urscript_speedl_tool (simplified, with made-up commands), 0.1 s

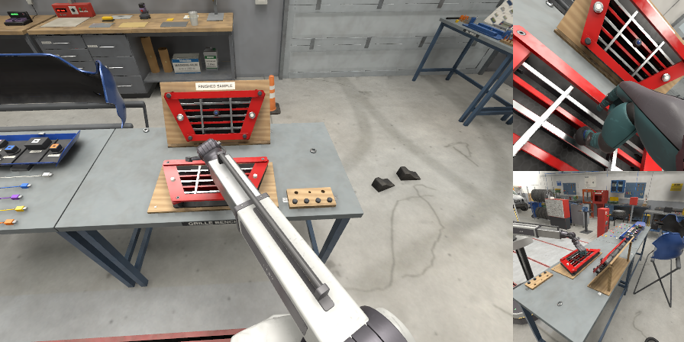R -189 740 714, 0 100 -2, -6 2 100, 22, tips 15 19 122, 15 77 123, 6 36 87, -8 31 78, -18 32 70. Base. Head -3 47. Camera 803, 0 73 69, 100 0 0

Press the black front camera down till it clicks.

speedl(in_tool([0.004, 0.008, -0.083, 0.00, 0.00, 0.00]), a=5)
rq_move(180)
set_thumb([0.000, -0.010, 0.002])
set_index([0.000, 0.000, 0.000])
set_middle([0.000, 0.000, 0.000])
set_ring([0.000, 0.000, 0.000])
set_little([0.000, 0.000, 0.000])
set_base([0.000, 0.000, 0.00])
set_head([0.00, 0.00])
